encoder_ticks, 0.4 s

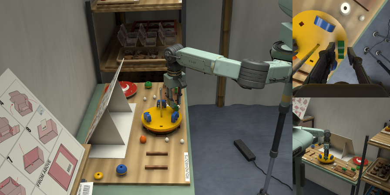R joints -47 110 90 106 70 84 -167, 701 -65 122, 0 -2 -100, -94 -33 0, 30. Torso joints 609. Base. Camera 935 1151 916, -7 -85 -53, -99 12 -6
1509,3300,3072,3255,2846,3001,146,30,609,0,0,2048

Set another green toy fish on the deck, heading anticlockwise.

1603,3324,3032,3236,2814,3041,161,30,608,0,0,2048
